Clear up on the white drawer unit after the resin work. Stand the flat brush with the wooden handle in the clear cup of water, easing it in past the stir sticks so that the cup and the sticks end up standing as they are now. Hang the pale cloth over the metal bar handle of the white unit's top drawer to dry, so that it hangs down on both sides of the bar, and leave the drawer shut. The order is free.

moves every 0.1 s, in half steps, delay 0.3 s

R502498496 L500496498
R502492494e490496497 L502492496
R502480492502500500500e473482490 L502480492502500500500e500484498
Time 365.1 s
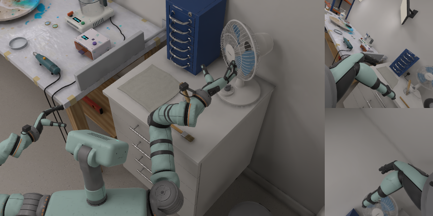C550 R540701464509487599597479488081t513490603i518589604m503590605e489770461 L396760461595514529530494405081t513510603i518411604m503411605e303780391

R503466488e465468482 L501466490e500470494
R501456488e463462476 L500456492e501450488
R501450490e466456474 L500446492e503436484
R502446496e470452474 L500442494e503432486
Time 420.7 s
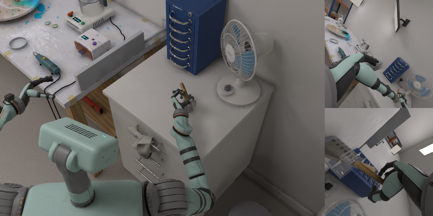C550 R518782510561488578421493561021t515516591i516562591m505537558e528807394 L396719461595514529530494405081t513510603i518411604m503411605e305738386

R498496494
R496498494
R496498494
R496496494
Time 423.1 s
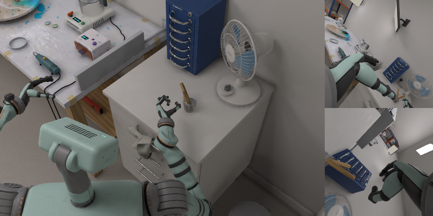C550 R503767487561488578421493561021t514516590i514563591m505537562e526811386 L396719462595514529530494405081t513510603i518411604m503411605e305738386

hold
hold
hold
hold
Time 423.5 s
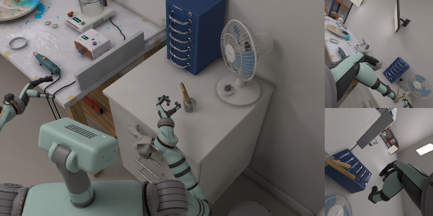C550 R502767487561488578421493561021t514516590i514563591m505537562e526811386 L396719461595514529530494405081t513510603i518411604m503411605e305738386

hold
hold
hold
hold
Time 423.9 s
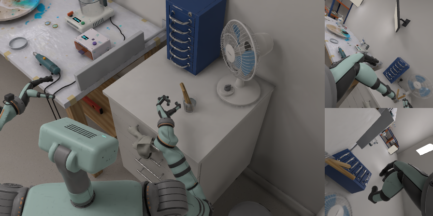C550 R502767487561488578421493561021t514516590i514563591m505537562e526811386 L396720461595514529530494405081t513510603i518411604m503411605e305738386

done
